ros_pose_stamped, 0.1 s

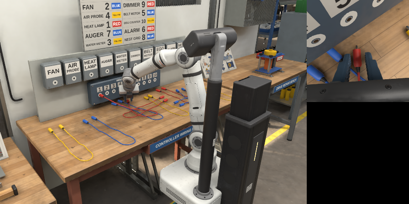R 593 51 28, 47 -29 -83, -52 -86 0, 26. Base. Camera -616 932 661, 68 -61 -40, -67 -75 1
pose: {position: {x: 0.5927, y: 0.0513, z: 0.0275}, orientation: {x: 0.922, y: -0.257, z: 0.280, w: 0.079}}
gripper: {position: 0.0258}
base: {forward: 0.0000, left: 0.0000, turn_left: 0.000}

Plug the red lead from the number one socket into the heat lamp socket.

pose: {position: {x: 0.5949, y: 0.0492, z: 0.0223}, orientation: {x: 0.922, y: -0.257, z: 0.279, w: 0.080}}
